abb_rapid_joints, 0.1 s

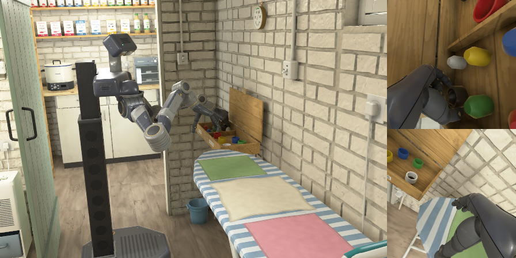R joints 70 76 -60 123 66 -96 41, 423 -265 177, 0 0 -100, 100 0 0, 96, tips 15 -12 123, 21 106 124, 4 106 125, -13 107 122, -28 104 102. L joints 35 56 -47 61 47 -58 -56, 700 290 27, 38 32 -86, -64 77 0, 33, tips 15 -13 124, 15 -78 126, 6 -45 63, -10 -42 56, -22 -42 51. Torso joints 498. Base. Camera -19 -1925 651, 22 94 -26, 97 -23 -3
T_ROB_R: MoveAbsJ [70.4,76.0,-60.2,123.3,66.4,-95.9,40.9], vmax, fine, tool0;
T_ROB_R: g_MoveTo 96.0;
T_ROB_R: Set_thumb [14.9,-12.0,123.1];
T_ROB_R: Set_index [21.1,105.6,124.2];
T_ROB_R: Set_middle [3.9,106.3,125.3];
T_ROB_R: Set_ring [-12.5,106.7,121.6];
T_ROB_R: Set_little [-28.1,104.4,102.2];
T_ROB_L: MoveAbsJ [34.9,56.3,-46.6,61.1,47.3,-57.8,-56.0], vmax, fine, tool0;
T_ROB_L: g_MoveTo 33.4;
T_ROB_L: Set_thumb [15.3,-13.0,124.4];
T_ROB_L: Set_index [14.8,-78.1,125.5];
T_ROB_L: Set_middle [6.4,-44.7,63.1];
T_ROB_L: Set_ring [-10.4,-42.1,55.9];
T_ROB_L: Set_little [-21.9,-41.7,50.6];
Set_torso [498.0];
Set_base [0.0,0.0,0.0];

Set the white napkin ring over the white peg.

T_ROB_L: MoveAbsJ [34.9,57.1,-46.3,61.7,47.3,-59.0,-55.4], vmax, fine, tool0;
T_ROB_L: g_MoveTo 33.3;
T_ROB_L: Set_thumb [15.3,-14.3,124.4];
T_ROB_L: Set_index [14.8,-79.6,125.5];
T_ROB_L: Set_middle [6.4,-44.6,69.4];
T_ROB_L: Set_ring [-10.4,-40.4,61.5];
T_ROB_L: Set_little [-21.4,-40.1,55.2];
Set_base [0.0,0.1,0.0];
